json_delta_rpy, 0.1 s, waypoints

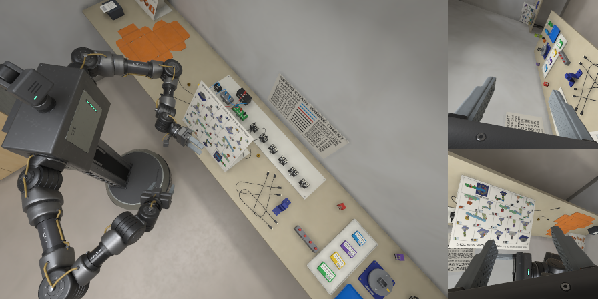R 471 -203 1265, 0 66 -75, -100 1 0, 72. L 603 -11 1262, 87 -47 -13, -15 -1 -99, 72. Base. Camera 693 -353 2284, 2 33 -94, 99 12 6

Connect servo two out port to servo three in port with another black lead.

{"right": {"position": {"x": 3.9, "y": -0.5, "z": -1.5}, "rotation": {"roll": 0.0, "pitch": 0.4, "yaw": -0.2}}, "left": {"position": {"x": 3.6, "y": -0.2, "z": -1.9}, "rotation": {"roll": 0.1, "pitch": 0.5, "yaw": -0.3}}, "base": {"forward": -1.0, "left": 0.0, "turn_left": -0.1}}
